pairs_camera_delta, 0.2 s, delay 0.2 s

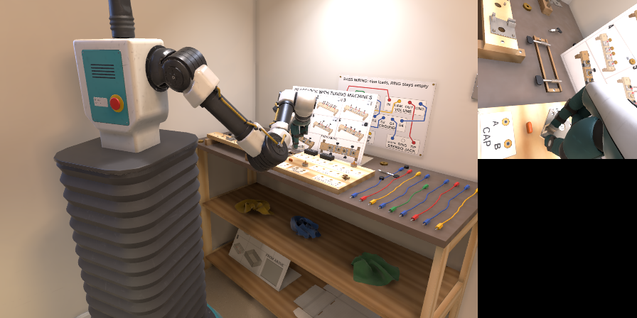R 231 -60 1335, 4 94 35, -2 -35 94, 2, tips 15 34 124, 16 58 126, 7 45 63, -10 43 56, -22 42 50. Base. Camera 510, -2 -94 -35

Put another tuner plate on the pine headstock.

position x=-81 y=-24 z=+58 rotation rx=-0.3 ry=-12.8 rz=-5.2 grip=-2 thumb thumb_x=+1 thumb_y=+13 thumb_z=-4 index index_x=+2 index_y=-12 index_z=-4 middle middle_x=+0 middle_y=+0 middle_z=+0 ring ring_x=+0 ring_y=+0 ring_z=+0 little little_x=+1 little_y=+0 little_z=+0 | base forward=+0 left=+0 turn_left=+0.0
